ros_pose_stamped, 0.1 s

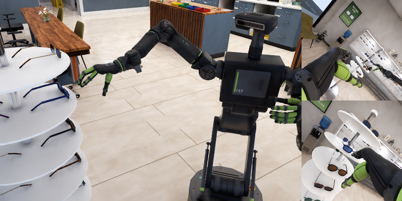R 505 -667 1226, 46 -41 -79, 59 -52 62, 96, tips 15 -12 123, 21 101 126, 4 106 125, -12 107 122, -28 104 102. L 431 41 1222, -8 -100 0, -99 8 -12, 96, tips 15 12 123, 21 -106 124, 4 -106 125, -13 -107 122, -28 -104 102. Camera 1326 -184 1685, -84 -24 -49, -27 96 0
right_pose: {position: {x: 0.5050, y: -0.6670, z: 1.2258}, orientation: {x: 0.862, y: 0.387, z: 0.135, w: 0.298}}
right_gripper: {position: 0.0960}
right_thumb: {thumb_x: 0.0150, thumb_y: -0.0124, thumb_z: 0.1230}
right_index: {index_x: 0.0212, index_y: 0.1010, index_z: 0.1257}
right_middle: {middle_x: 0.0037, middle_y: 0.1057, middle_z: 0.1253}
right_ring: {ring_x: -0.0124, ring_y: 0.1070, ring_z: 0.1217}
right_little: {little_x: -0.0281, little_y: 0.1044, little_z: 0.1022}
left_pose: {position: {x: 0.4307, y: 0.0409, z: 1.2219}, orientation: {x: 0.447, y: -0.548, z: 0.508, w: 0.491}}
left_gripper: {position: 0.0960}
left_thumb: {thumb_x: 0.0150, thumb_y: 0.0119, thumb_z: 0.1231}
left_index: {index_x: 0.0211, index_y: -0.1056, index_z: 0.1242}
left_middle: {middle_x: 0.0040, middle_y: -0.1062, middle_z: 0.1253}
left_ring: {ring_x: -0.0126, ring_y: -0.1069, ring_z: 0.1215}
left_little: {little_x: -0.0282, little_y: -0.1044, little_z: 0.1022}

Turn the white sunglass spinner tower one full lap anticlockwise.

right_pose: {position: {x: 0.5437, y: -0.6286, z: 1.2250}, orientation: {x: 0.852, y: 0.410, z: 0.145, w: 0.292}}
right_thumb: {thumb_x: 0.0149, thumb_y: -0.0120, thumb_z: 0.1231}
right_index: {index_x: 0.0215, index_y: 0.1046, index_z: 0.1241}
right_middle: {middle_x: 0.0038, middle_y: 0.1060, middle_z: 0.1253}
right_ring: {ring_x: -0.0124, ring_y: 0.1064, ring_z: 0.1209}
left_pose: {position: {x: 0.4307, y: 0.0412, z: 1.2218}, orientation: {x: 0.446, y: -0.548, z: 0.509, w: 0.491}}
